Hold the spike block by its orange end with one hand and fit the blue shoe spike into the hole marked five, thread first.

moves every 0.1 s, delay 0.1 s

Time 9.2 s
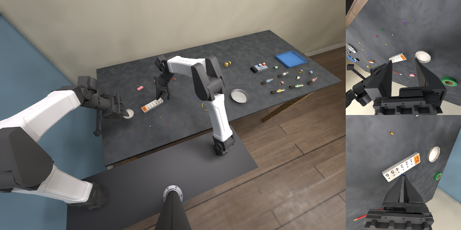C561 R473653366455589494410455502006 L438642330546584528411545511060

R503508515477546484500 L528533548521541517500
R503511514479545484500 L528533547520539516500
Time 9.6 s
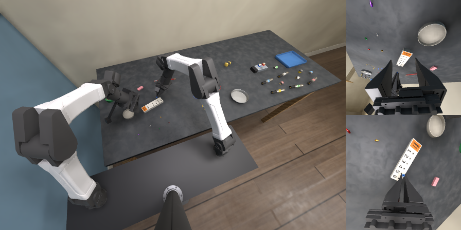C561 R473655370469594490421480558006 L446653346542586528422519559060

R502517507490525490500 L520523524511520508500
R502517505493519492500 L515519518507513506500
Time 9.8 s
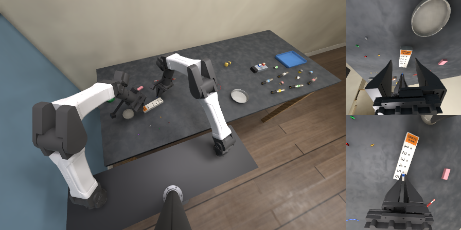C561 R474657372473596488432490573006 L450657351541586529431508572060

R502512503 L510512511504507504500
R503507502498506497500
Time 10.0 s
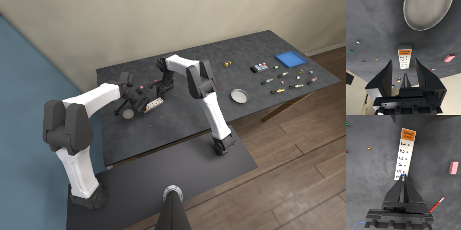C561 R474660372476596487439496579006 L453660354540587529436503577060

hold
R502503500 L501501502501501500500
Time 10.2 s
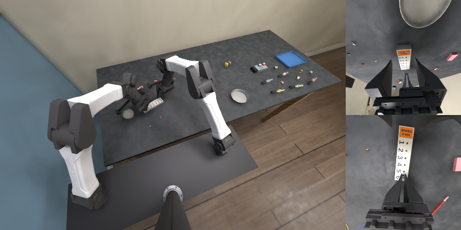C561 R474660373477596487441497581006 L453661354540587530437503578060

hold
hold
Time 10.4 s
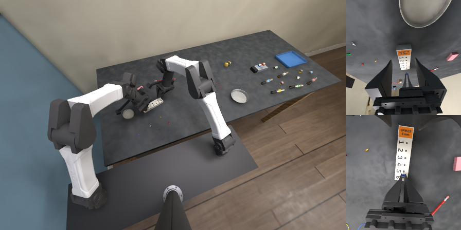C561 R474661373477596487441497581006 L453661355540587530437502578060

hold
R500505500 L501505501500501500500
R499507500500501500500 L501509501
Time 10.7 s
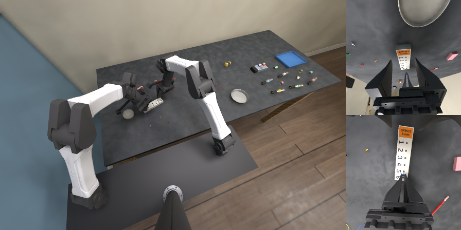C561 R473661373477596487441497581006 L453661355540587530437502578060

R499509501 L502513501499502499500
R498512500 L501516500
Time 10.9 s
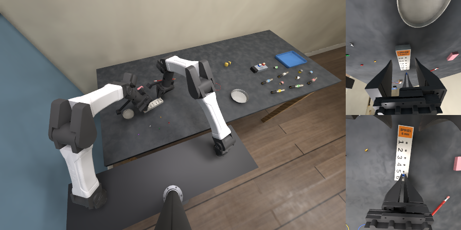C561 R473662373476596487442496581006 L453663355541587529438503578060

R498513499 L502518500499502499500
R498514498 L501517500
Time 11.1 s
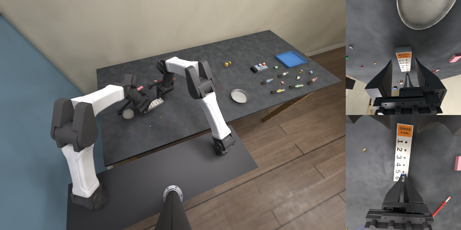C561 R473663373476596487442496581006 L453665355541587529438503579060

R499511497 L500517499499501499500
L500516498
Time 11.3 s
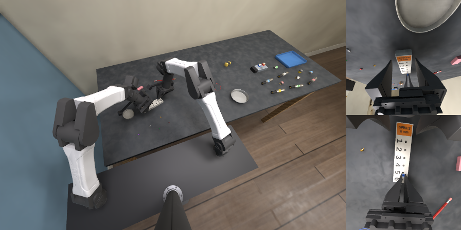C561 R473665373476596488442496581006 L453668355541586529439503579060

L500513498499501499500
L499508498499501499500
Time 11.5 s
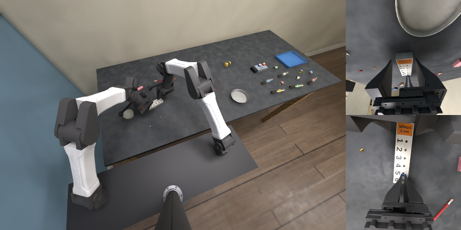C561 R473665373476596488442496581006 L454670355542586528439504579060

hold
hold
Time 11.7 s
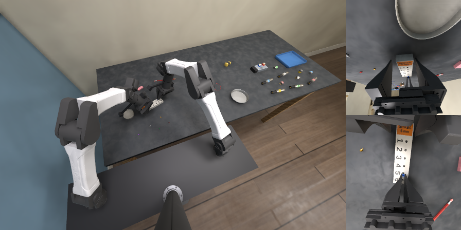C561 R473665373476596488442496581006 L453670355542586528439504579060

hold
L500504499499500500475
hold
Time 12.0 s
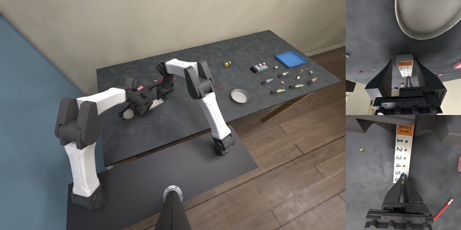C561 R473665373476596488442496581006 L454670355542586528439504579056

hold
hold
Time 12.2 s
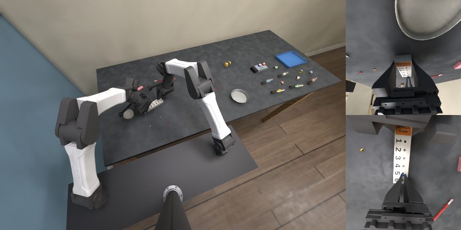C561 R473665373476596488442496581006 L453670355542586528439504579040

hold
L500503499499500500493
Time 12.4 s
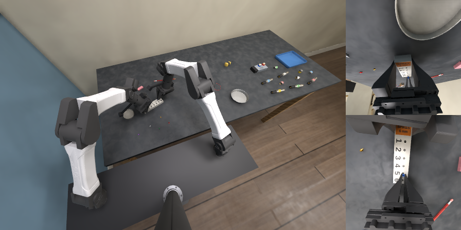C561 R473665373476596488442496581006 L453670355542586528439504579040

L500503499499500500504
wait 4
R499504498499500500500
R499505497498500500500
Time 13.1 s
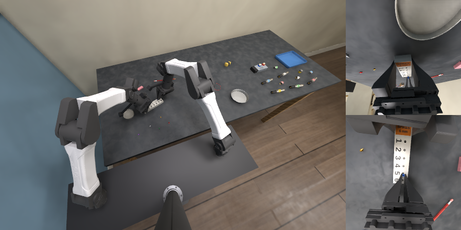C561 R473665373476596488442496582006 L454670355542586528439504579040

R498505496
R497504496498500501500
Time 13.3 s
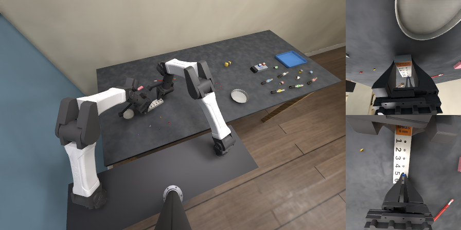C561 R473666372476596487442497582006 L454670355542586528439504579040

hold
hold
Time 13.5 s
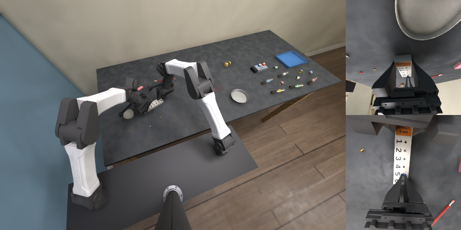C561 R472666372475596486442497582006 L454670355542586528439504579040

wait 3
R499505498
R500507498498500500500
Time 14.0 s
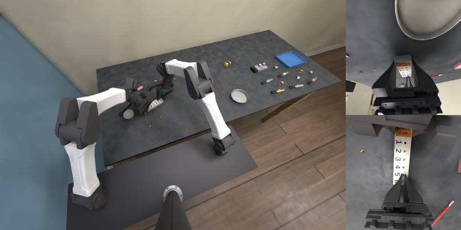C561 R472666372475596486442497582006 L454670355542586528439504579040

R500507498498500499500
R499506497
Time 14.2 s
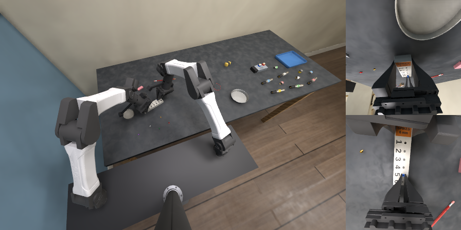C561 R472667372475596486442497582006 L454670355542586528439504579040

hold
hold
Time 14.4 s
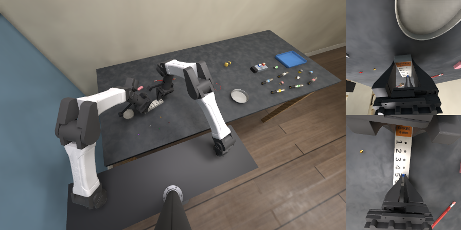C561 R472667372475596485442498582006 L454670355542586528439504579040

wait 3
R500506499499500499510
R500506499499500499508
hold
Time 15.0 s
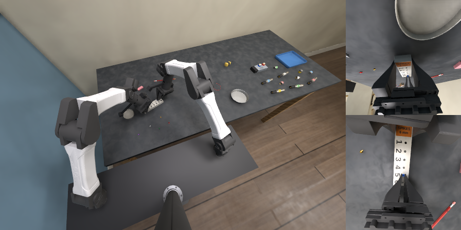C561 R472667372475596485442498582016 L454670355542586528439504579040

hold
hold
